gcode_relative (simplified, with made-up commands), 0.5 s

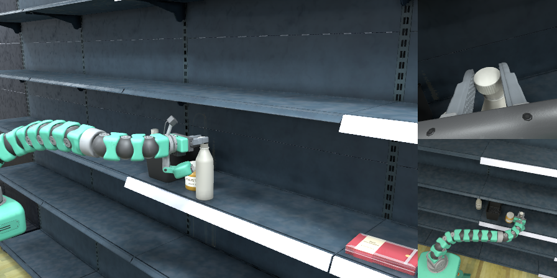R 501 -729 224, 96 -27 -1, -27 -96 2, 32. Camera -603 -1616 541, 77 60 -22, 61 -79 0

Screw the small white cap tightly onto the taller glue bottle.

G91 G1 X8.4 Y-1.9 Z-0.8 A0.0 B-0.8 C0.1 S22.2
